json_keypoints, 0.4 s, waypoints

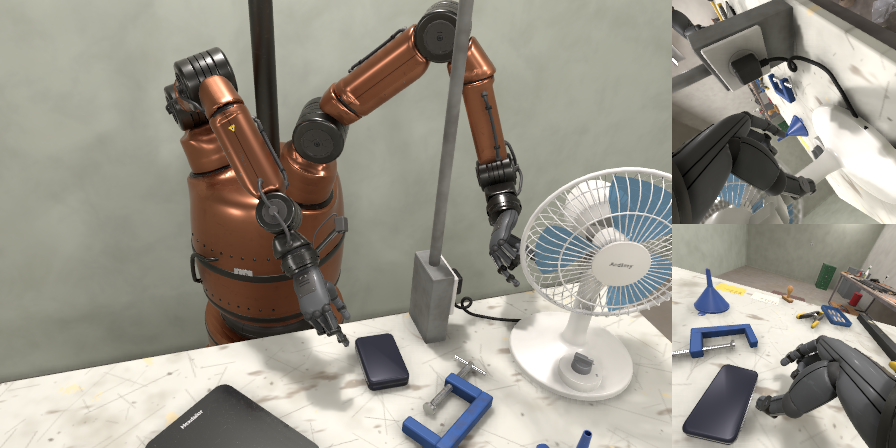R 386 415 104, -23 50 -83, 90 43 1, 33, tips 13 8 104, 12 71 106, 5 37 63, -8 34 56. L 105 649 116, 28 83 -48, -93 36 9, 43, tips 13 -1 104, 13 -78 105, 6 -36 62, -8 -34 55. Camera 1013 728 754, -75 -39 -54, -47 88 1
{"right": {"points": [414.3, 354.7, 203.7, 362.4, 403.8, 103.7, 409.9, 426.6, 104.1], "thumb": [12.7, 8.3, 104.4], "index": [12.3, 70.5, 105.7], "middle": [5.1, 36.7, 62.5], "ring": [-8.1, 33.8, 55.8]}, "left": {"points": [71.8, 549.0, 173.0, 75.5, 660.5, 118.4, 134.4, 637.8, 112.9], "thumb": [12.6, -1.1, 104.2], "index": [12.9, -77.6, 105.3], "middle": [5.7, -36.5, 62.1], "ring": [-8.5, -33.6, 55.4]}}

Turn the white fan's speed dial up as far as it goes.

{"done": true}
